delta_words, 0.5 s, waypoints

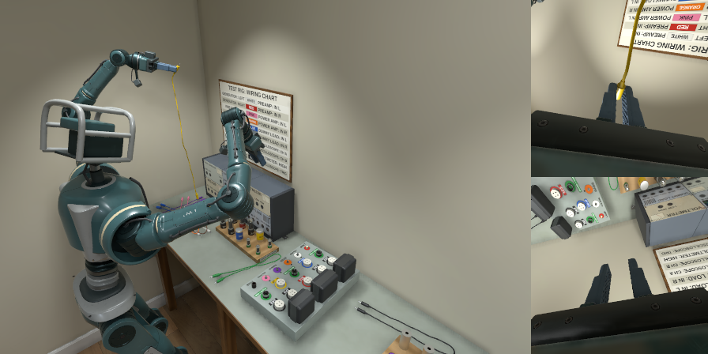R -32 469 1084, 39 86 32, -64 0 77, 28. L -372 175 1352, 97 23 7, -8 0 100, 10. Base. Camera 1779, -1 44 90, 100 2 0

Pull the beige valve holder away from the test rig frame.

R left 2 down 3 near 1 L right 0 close 10
